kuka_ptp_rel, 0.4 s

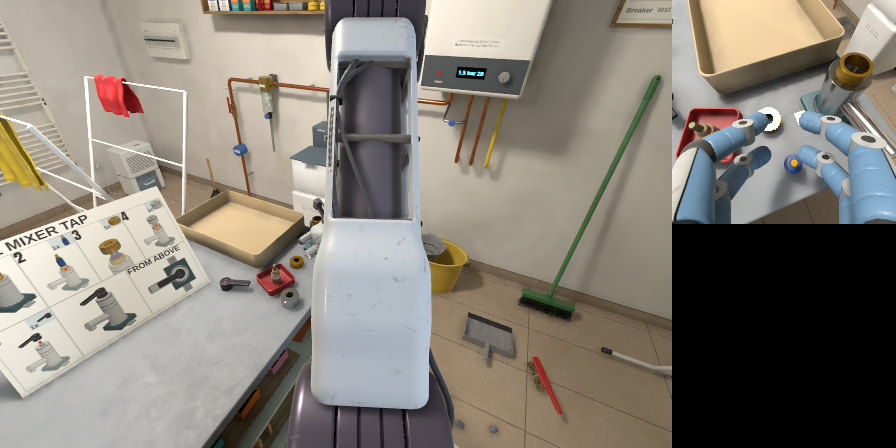R joints 65 40 123 117 32 -67, 569 -467 100, 63 -24 -74, -36 -93 -1, 28, tips 19 -22 147, 18 22 146, -18 21 147, -18 -21 147. Torso joints 513. Camera 194 112 643, 38 -73 -57, -89 -46 0

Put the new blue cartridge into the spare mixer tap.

PTP_REL {A1 1.14, A2 0.67, A3 -0.86, A4 -0.99, A5 -0.14, A6 0.48}
GRIP(27.6)
